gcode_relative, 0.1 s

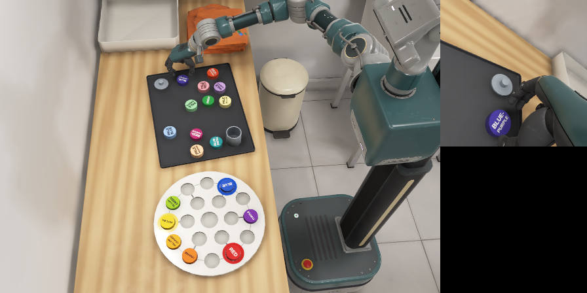R 567 -493 54, 0 0 -100, 97 -23 0, 49, tips 15 15 124, 23 79 126, 6 79 125, -10 40 66, -22 39 60. Base. Camera 532 599 1232, -5 -54 -84, -99 11 -1

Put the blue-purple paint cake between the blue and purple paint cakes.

G91 G1 X-0.5 Y-0.1 Z-6.1
